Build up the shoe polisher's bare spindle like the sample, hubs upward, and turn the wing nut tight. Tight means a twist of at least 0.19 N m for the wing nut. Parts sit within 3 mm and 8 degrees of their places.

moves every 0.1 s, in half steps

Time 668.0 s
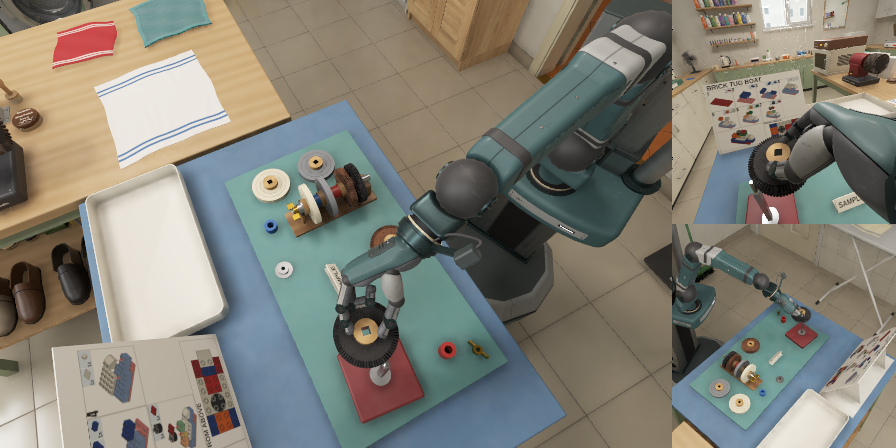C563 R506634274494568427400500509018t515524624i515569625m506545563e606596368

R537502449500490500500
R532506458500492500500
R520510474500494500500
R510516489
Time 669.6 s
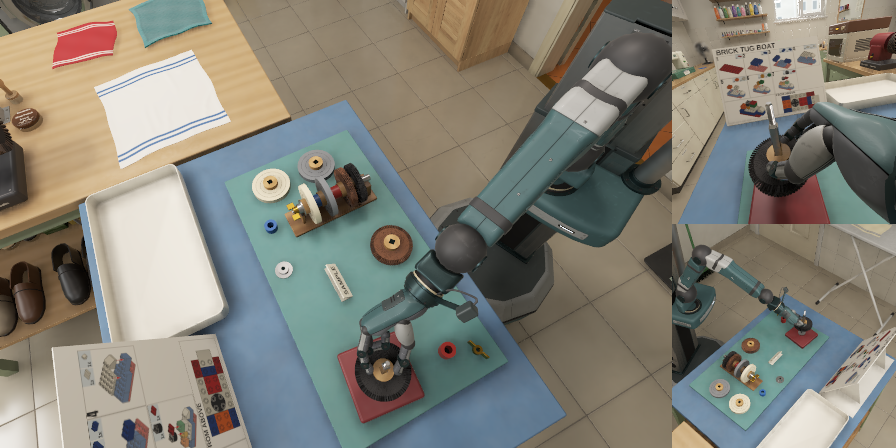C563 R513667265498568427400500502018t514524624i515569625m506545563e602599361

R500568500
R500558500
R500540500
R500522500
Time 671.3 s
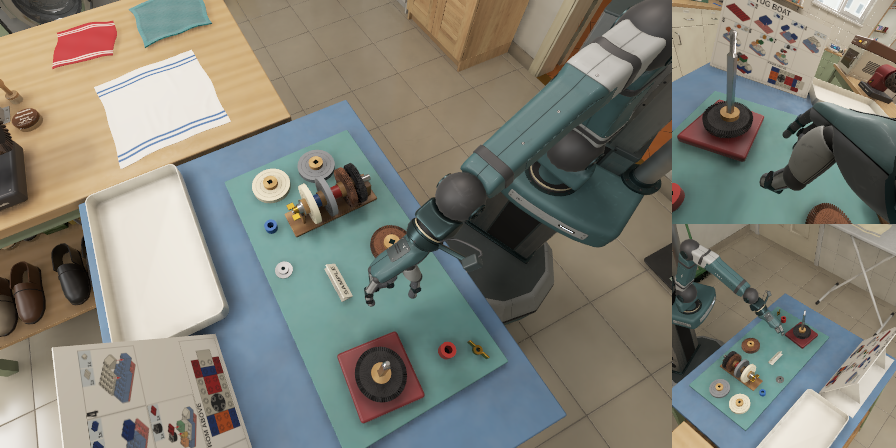C563 R519672299506595470403499476043t514506624i515586625m506543572e611594373

R517496573545454514500
R517500573541454516500
R516504571538452522500
R517508572535452524500
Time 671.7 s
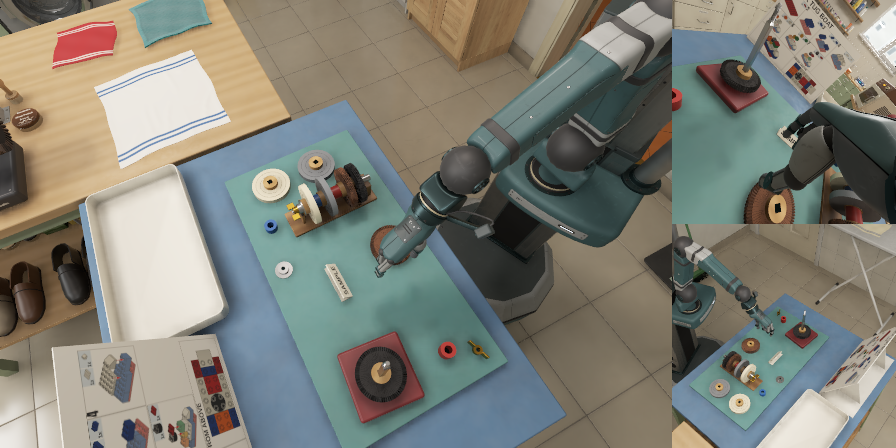C563 R523672316498600502417499444044t515506624i515587625m506543574e617592379

R516516566531458523500
R512522560525466522500
R506522546517478515500
R503516530511488510500
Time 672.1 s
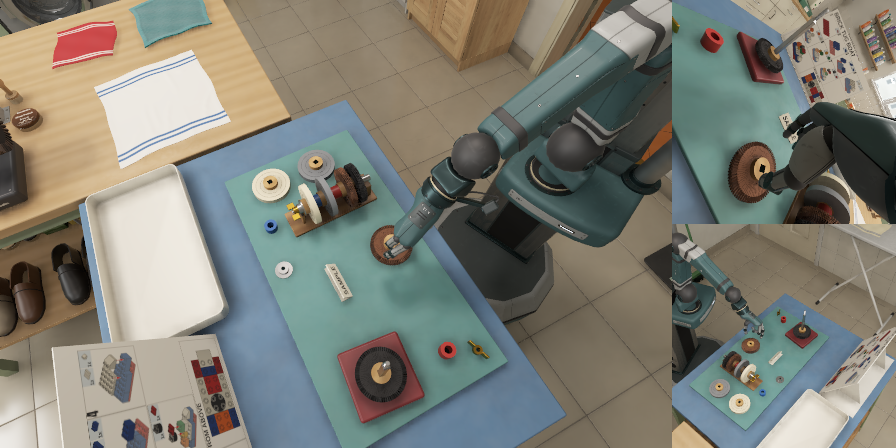C563 R525675328481597517433499426044t515506624i515587625m506543574e623591383

R500510513
hold
R499500502
hold
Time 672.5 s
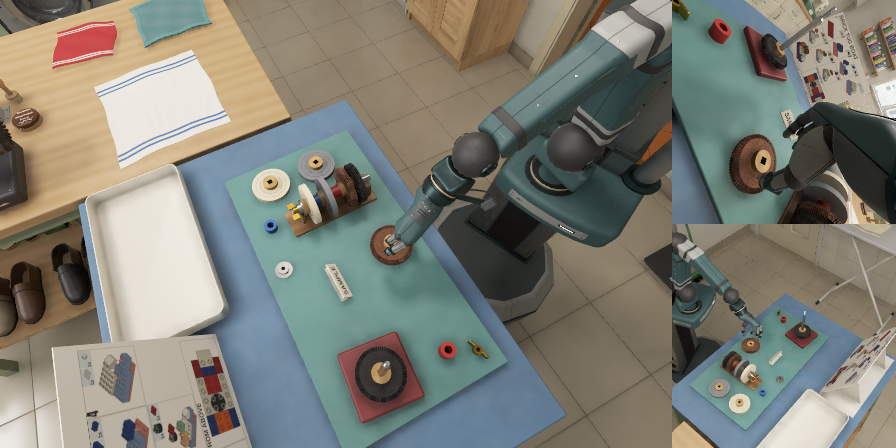C563 R525677331478596519435500424044t515506624i515587625m506543574e624591384

hold
hold
R497508501t500506500i501495500
R496518503
R493530505502500501500i501495500
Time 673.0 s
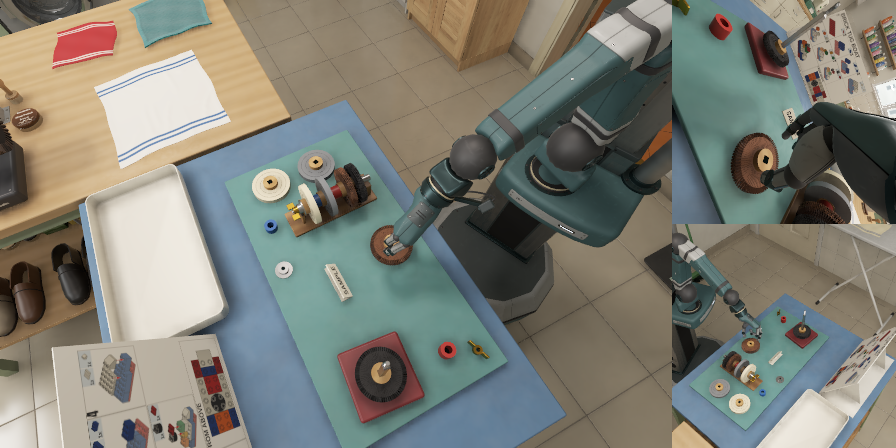C563 R524680331478596519435500424037t515511624i515582625m506543574e623591383

R489536508t500504500i500495500
R491536509t500504500i500495500
R494532508501500503500t500504500i500495500
R496520504t500504500i500495500
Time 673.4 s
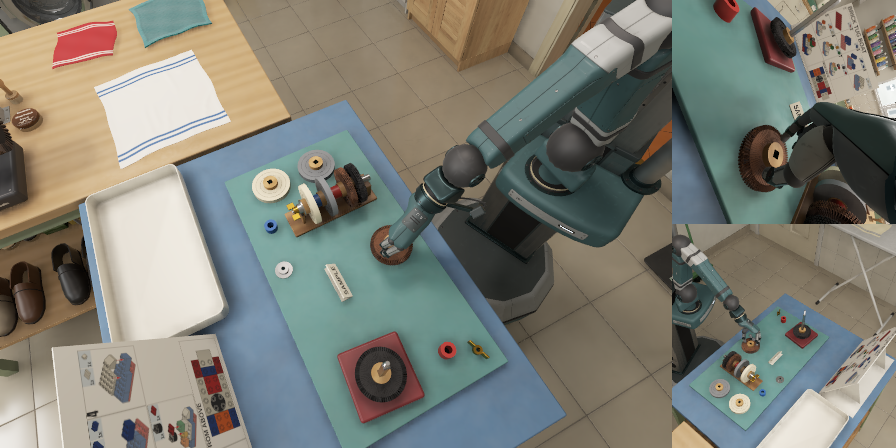C563 R522687333476595520435500424030t515515624i516577625m506543574e619591381

R496512503500500500500t500504500i500495500
Rt500504500i500495500
Rt500504500i500496500
Rt500504500i500495500
